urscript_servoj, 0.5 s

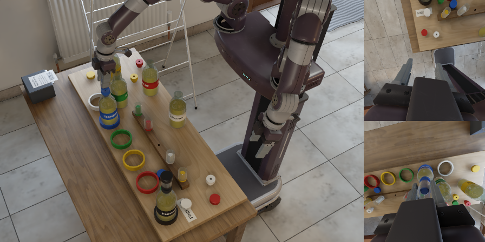R joints 5 51 10 67 1 42 -6, 609 -235 274, 17 0 -99, 0 -100 0, 33. L joints 41 3 24 126 26 24 -85, 304 346 336, 19 -8 -98, -35 -94 1, 60. Torso joints 871. Base. Camera 985 925 1478, -35 -54 -77, -86 51 4
servoj([0.0902, 0.8981, 0.1740, 1.1779, 0.0235, 0.7250, -0.1020]) # right
rq_move(166) # right
servoj([0.7147, 0.0492, 0.4121, 2.2004, 0.4604, 0.4242, -1.4875]) # left
rq_move(92) # left
set_torso([0.871])
set_base([0.000, 0.000, 0.0000])

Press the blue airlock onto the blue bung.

servoj([0.0914, 0.9602, 0.1844, 1.1419, 0.0301, 0.6915, -0.1086]) # right
rq_move(193) # right
servoj([0.7036, 0.0580, 0.4069, 2.1946, 0.4508, 0.4248, -1.4674]) # left
set_base([0.000, 0.000, -0.0001])
